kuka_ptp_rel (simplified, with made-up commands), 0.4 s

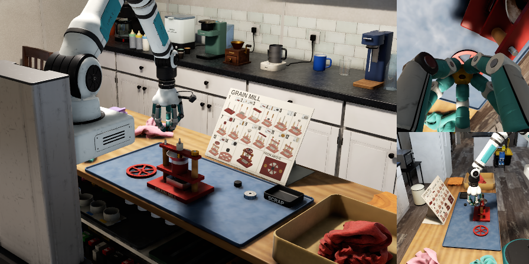R joints -17 41 101 0 38 -128, 580 159 198, -1 0 -100, -82 57 0, 21, tips 0 -18 147, 16 -6 145, 10 15 146, -12 15 146, -18 -6 146. Torso joints 880. Base. Camera -710 -1021 804, 73 59 -34, 63 -78 0

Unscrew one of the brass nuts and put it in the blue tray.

PTP_REL {A1 -1.47, A2 9.72, A3 -10.53, A4 -0.47, A5 0.76, A6 44.88}
GRIP(6.2)
